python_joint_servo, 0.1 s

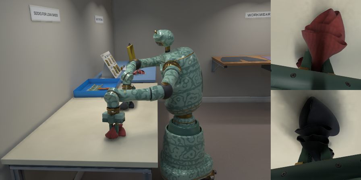R joints 105 -22 -100 67 -112 77 -5, 440 243 16, 6 27 -96, -96 28 1, 17. L joints 43 79 -22 68 109 -110 -82, 443 674 15, 1 8 -100, -99 17 0, 16. Torso joints 191. Base. Camera 207 1752 566, 10 -96 -27, -99 -9 -4
right.servo_j([1.832, -0.388, -1.742, 1.171, -1.960, 1.346, -0.089])
right.gripper.move(0.017)
left.servo_j([0.755, 1.373, -0.379, 1.193, 1.910, -1.915, -1.425])
left.gripper.move(0.016)
torso.move(0.191)
base.move(0.000, 0.000, 0.000)

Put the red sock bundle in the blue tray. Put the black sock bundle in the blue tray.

right.servo_j([1.852, -0.375, -1.732, 1.190, -1.953, 1.360, -0.091])
right.gripper.move(0.008)
left.servo_j([0.784, 1.380, -0.382, 1.206, 1.941, -1.963, -1.392])
left.gripper.move(0.008)
